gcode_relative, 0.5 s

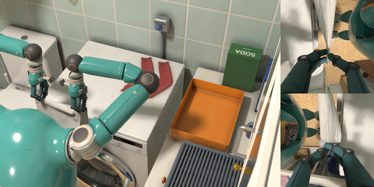R 284 -78 1000, -18 0 -98, 98 -1 -18, 0, tips 0 -4 146, 12 0 144, -12 8 147. L 285 117 1002, -17 0 -99, -99 1 17, 0, tips 0 9 144, 12 -6 145, -12 -6 146. Base. Camera -564 -744 2181, 63 28 -72, 37 -93 -3

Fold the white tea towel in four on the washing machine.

T1 G91 G1 X86.1 Y-0.4 Z-37.2 A0.0 B3.7 C-0.1 S0.0
T2 G91 G1 X86.5 Y-1.0 Z-36.0 A0.1 B3.8 C0.1 S0.0
